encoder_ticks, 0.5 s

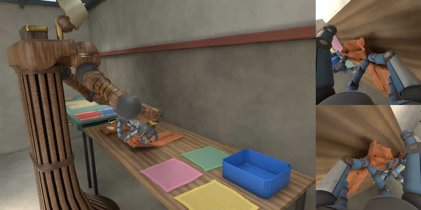R joints 95 76 -123 126 97 -52 -51, 403 -275 94, 1 64 -77, 31 73 61, 0, tips 0 -12 175, 116 0 177, 0 8 173, -116 0 177. L joints 44 57 -115 127 52 -52 21, 404 -124 93, -2 -64 -77, -39 71 -58, 0, tips 0 12 176, 115 0 177, 0 -8 174, -116 0 177. Torso joints 381. Base. Camera -379 -1419 649, 62 75 -22, 77 -64 -4
3133,2917,654,3478,3150,1453,1468,0,0,-12,175,116,0,177,0,8,173,-116,0,177,2550,2702,740,3488,2637,1452,2287,0,0,12,176,115,0,177,0,-8,174,-116,0,177,381,0,0,2048

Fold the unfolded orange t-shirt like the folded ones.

3148,2880,708,3409,3314,1398,1449,0,0,0,168,116,0,177,0,-8,162,-116,0,177,2639,2666,758,3476,2737,1522,2317,0,0,-1,167,116,0,177,0,10,161,-115,0,177,381,0,0,2048
